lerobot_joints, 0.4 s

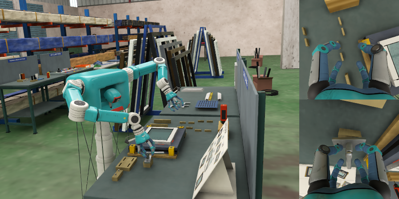R joints 62 54 -73 90 69 -58 -18, 555 -247 73, 32 15 -93, 29 93 25, 44, tips 0 -29 123, 28 0 123, 0 29 123, -29 0 123. L joints 76 88 -91 134 -134 55 36, 442 340 177, 58 0 -82, 58 -70 41, 60, tips 0 37 123, 36 0 123, 0 -37 123, -37 0 123. Torso joints 531. Base. Camera 1369 -1470 712, -53 82 -22, 84 53 -5
{"right_j1.pos": 62.5, "right_j2.pos": 53.8, "right_j3.pos": -72.9, "right_j4.pos": 90.0, "right_j5.pos": 69.2, "right_j6.pos": -57.6, "right_j7.pos": -18.0, "right_grip.pos": 35, "right_thumb_x.pos": 0.0, "right_thumb_y.pos": -28.8, "right_thumb_z.pos": 122.9, "right_index_x.pos": 28.5, "right_index_y.pos": 0.0, "right_index_z.pos": 123.1, "right_middle_x.pos": 0.0, "right_middle_y.pos": 28.9, "right_middle_z.pos": 123.2, "right_ring_x.pos": -28.8, "right_ring_y.pos": 0.0, "right_ring_z.pos": 123.1, "left_j1.pos": 75.8, "left_j2.pos": 88.0, "left_j3.pos": -91.0, "left_j4.pos": 133.7, "left_j5.pos": -133.7, "left_j6.pos": 55.5, "left_j7.pos": 35.9, "left_grip.pos": 48, "left_thumb_x.pos": 0.0, "left_thumb_y.pos": 36.8, "left_thumb_z.pos": 123.3, "left_index_x.pos": 36.5, "left_index_y.pos": 0.0, "left_index_z.pos": 123.0, "left_middle_x.pos": 0.0, "left_middle_y.pos": -36.7, "left_middle_z.pos": 123.0, "left_ring_x.pos": -36.8, "left_ring_y.pos": 0.0, "left_ring_z.pos": 123.2, "t1.pos": 530.8, "forward.pos": 0.0, "left.pos": 0.0, "turn_left.pos": 0.0}

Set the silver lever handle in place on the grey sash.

{"right_j1.pos": 62.5, "right_j2.pos": 53.8, "right_j3.pos": -72.9, "right_j4.pos": 90.0, "right_j5.pos": 69.2, "right_j6.pos": -57.6, "right_j7.pos": -18.0, "right_grip.pos": 26, "right_thumb_x.pos": 0.0, "right_thumb_y.pos": -22.1, "right_thumb_z.pos": 122.9, "right_index_x.pos": 21.2, "right_index_y.pos": 0.0, "right_index_z.pos": 123.2, "right_middle_x.pos": 0.0, "right_middle_y.pos": 21.7, "right_middle_z.pos": 123.2, "right_ring_x.pos": -21.5, "right_ring_y.pos": 0.0, "right_ring_z.pos": 123.2, "left_j1.pos": 75.8, "left_j2.pos": 88.0, "left_j3.pos": -91.0, "left_j4.pos": 133.7, "left_j5.pos": -133.7, "left_j6.pos": 55.4, "left_j7.pos": 35.9, "left_grip.pos": 48, "left_thumb_x.pos": 0.0, "left_thumb_y.pos": 36.6, "left_thumb_z.pos": 123.3, "left_index_x.pos": 36.8, "left_index_y.pos": 0.0, "left_index_z.pos": 123.0, "left_middle_x.pos": 0.0, "left_middle_y.pos": -36.6, "left_middle_z.pos": 122.9, "left_ring_x.pos": -37.8, "left_ring_y.pos": 0.0, "left_ring_z.pos": 123.3, "t1.pos": 530.8, "forward.pos": 0.1, "left.pos": 0.0, "turn_left.pos": 0.0}
